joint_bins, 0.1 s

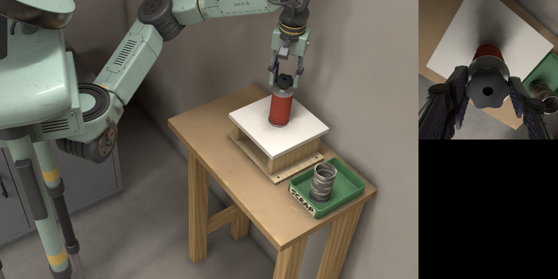R joints -52 112 72 82 -110 -109 -91, 746 63 1038, 0 0 -100, 81 -59 0, 46. Torso joints 590. Base. Camera 253 -955 1897, 20 69 -70, 97 -26 2

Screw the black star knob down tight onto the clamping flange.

129 126 126 127 129 126 173 80 128 128 128 128
